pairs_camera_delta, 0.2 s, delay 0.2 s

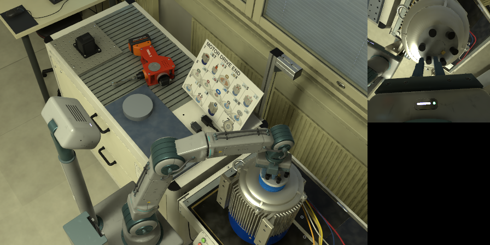R 296 182 1569, -2 60 80, 98 15 -9, 24. Base. Camera 1798, 2 -59 -81

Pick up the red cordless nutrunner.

position x=+1 y=-22 z=-29 rotation rx=+0.0 ry=+0.1 rz=+0.0 | base forward=+0 left=+0 turn_left=+0.0
